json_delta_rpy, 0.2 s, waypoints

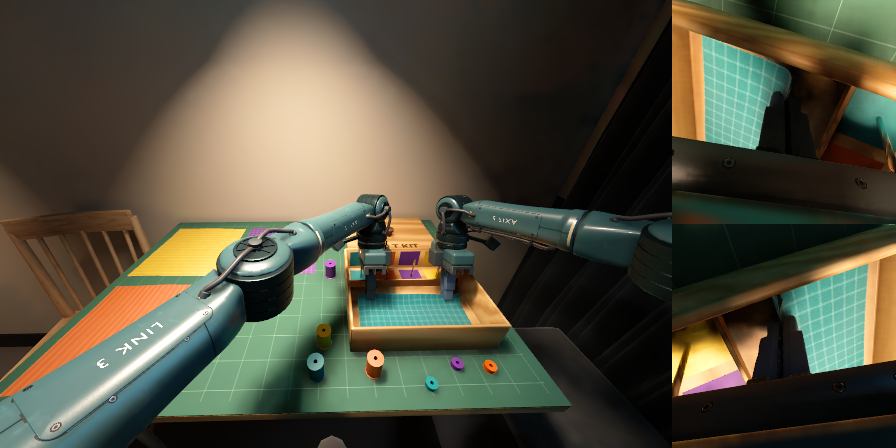R 496 -277 825, -34 0 -94, -94 0 34, 2. L 496 -90 828, -34 0 -94, 94 0 -34, 2. Base. Head -1 31. Camera 119 -2 1253, 86 -1 -52, -2 -100 0

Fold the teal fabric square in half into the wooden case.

{"right": {"position": {"x": 1.3, "y": 0.1, "z": 0.5}, "rotation": {"roll": 0.0, "pitch": 0.1, "yaw": 0.0}, "grip": 0.00}, "left": {"position": {"x": -0.7, "y": 3.2, "z": -3.0}, "rotation": {"roll": 0.0, "pitch": 0.3, "yaw": 0.1}, "grip": 0.03}, "base": {"forward": 0.0, "left": 0.1, "turn_left": 0.0}}
